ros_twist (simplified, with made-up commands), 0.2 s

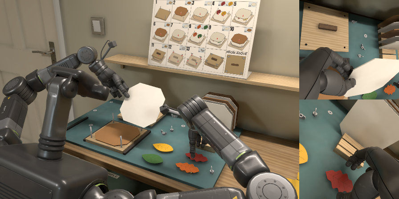R 537 -259 55, 0 0 -100, 100 0 0, 58, tips 15 10 125, 23 83 125, 7 83 125, -10 40 66, -21 39 60. L 567 45 187, -33 -81 -48, -79 -5 61, 0, tips 15 -42 124, 23 -54 125, 6 -53 125, -10 -43 56, -22 -42 51. Base. Camera -238 -512 578, 80 46 -39, 49 -87 -1

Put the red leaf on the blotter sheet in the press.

right_twist: {linear: {x: 0.000, y: 0.000, z: 0.000}, angular: {x: 0.00, y: 0.00, z: 0.00}}
right_gripper: {position: 0.058}
right_thumb: {thumb_x: 0.000, thumb_y: 0.000, thumb_z: 0.000}
right_index: {index_x: 0.000, index_y: 0.000, index_z: 0.000}
right_middle: {middle_x: 0.000, middle_y: 0.000, middle_z: 0.000}
right_ring: {ring_x: 0.000, ring_y: 0.000, ring_z: 0.000}
right_little: {little_x: 0.000, little_y: 0.000, little_z: 0.000}
left_twist: {linear: {x: -0.054, y: 0.089, z: -0.023}, angular: {x: 0.13, y: 0.94, z: 0.09}}
left_gripper: {position: 0.000}
left_thumb: {thumb_x: 0.000, thumb_y: 0.000, thumb_z: 0.000}
left_index: {index_x: 0.000, index_y: 0.000, index_z: 0.000}
left_middle: {middle_x: 0.000, middle_y: 0.000, middle_z: 0.000}
left_ring: {ring_x: 0.000, ring_y: 0.000, ring_z: 0.000}
left_little: {little_x: 0.000, little_y: 0.000, little_z: 0.000}
cmd_vel: {linear: {x: 0.000, y: 0.000}, angular: {z: 0.00}}
